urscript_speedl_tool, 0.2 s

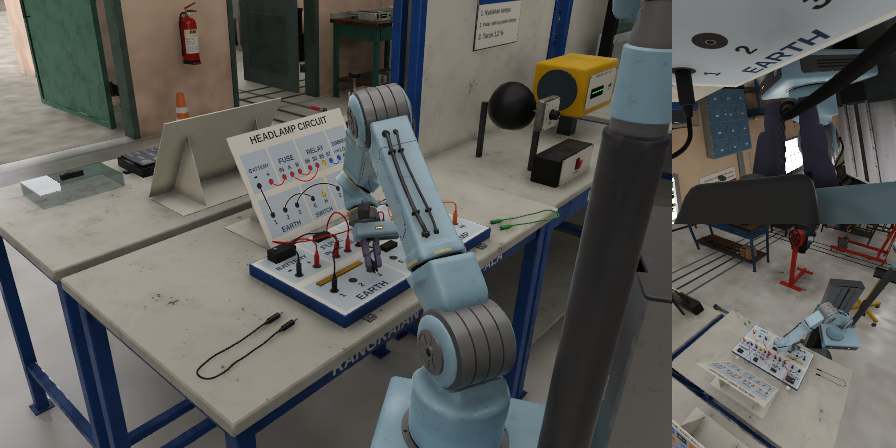R 77 612 1085, 13 69 -71, 98 1 19, 10. Base. Camera 666, 0 43 90, 100 0 0

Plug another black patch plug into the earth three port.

speedl(in_tool([-0.003, 0.020, -0.045, -0.64, 0.56, -0.76]), a=5)
rq_move(255)
set_base([0.000, 0.000, 0.00])
